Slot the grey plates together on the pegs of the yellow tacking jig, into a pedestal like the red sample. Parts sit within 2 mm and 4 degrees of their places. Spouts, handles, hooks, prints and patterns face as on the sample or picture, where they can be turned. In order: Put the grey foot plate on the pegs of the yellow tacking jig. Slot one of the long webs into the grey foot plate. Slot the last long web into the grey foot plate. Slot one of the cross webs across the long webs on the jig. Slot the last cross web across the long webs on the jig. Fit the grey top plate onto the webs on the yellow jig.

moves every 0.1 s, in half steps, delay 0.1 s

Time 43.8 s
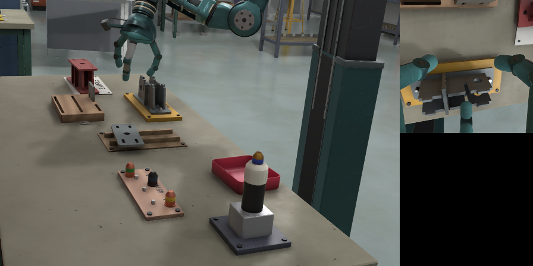C520 R457590617482598513507488599084t500450652i542524652m456526653e530547615

R446502494503444507500
R446502494501444506500
R446502494501442506500
R446502494501442508500
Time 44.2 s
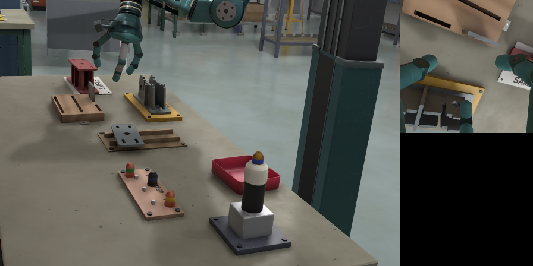C520 R447591615475597507473486595084t500450652i543525652m456525653e521543617

R448504495499444508500
R450506495499446506500
R452508495499454506500
R458510495499462504500
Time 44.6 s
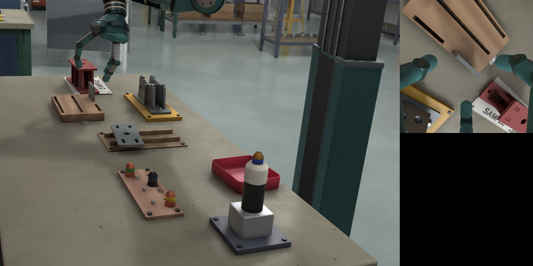C520 R436591614470595495438484577084t500450652i543525652m456525653e508535619

R468514496500474502500
R480518496500486502500
R490514498
hold
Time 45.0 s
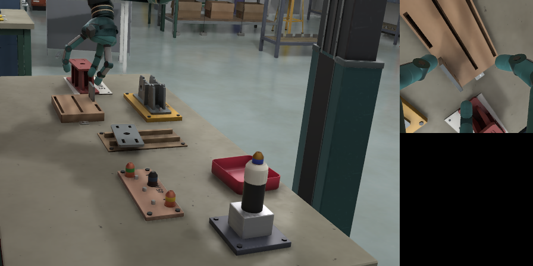C520 R429595613470595488423484562084t500450652i543525652m456525653e497526620

hold
hold
R504514501t500503500i498499500m502499500
R504526503t500508500i493496500m507496500
